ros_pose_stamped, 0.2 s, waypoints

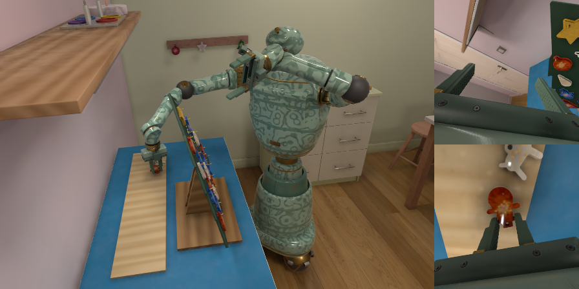R 612 -392 40, 1 0 -100, -91 41 -1, 29. L 630 76 562, 97 -17 -16, -20 -29 -94, 110. Base. Camera 1391 612 862, -68 -54 -49, -61 79 -4
right_pose: {position: {x: 0.6117, y: -0.3917, z: 0.0404}, orientation: {x: -0.543, y: 0.840, z: -0.003, w: 0.002}}
right_gripper: {position: 0.0288}
left_pose: {position: {x: 0.6298, y: 0.0760, z: 0.5617}, orientation: {x: -0.578, y: 0.495, z: -0.557, w: 0.333}}
left_gripper: {position: 0.1096}
base: {forward: 0.0000, left: 0.0000, turn_left: 0.000}

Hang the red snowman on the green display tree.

right_pose: {position: {x: 0.6048, y: -0.3779, z: 0.0815}, orientation: {x: -0.489, y: 0.872, z: -0.014, w: 0.026}}
right_gripper: {position: 0.0005}
left_pose: {position: {x: 0.6290, y: 0.0764, z: 0.5621}, orientation: {x: -0.578, y: 0.495, z: -0.557, w: 0.333}}
left_gripper: {position: 0.1100}
base: {forward: 0.0000, left: 0.0001, turn_left: 0.000}
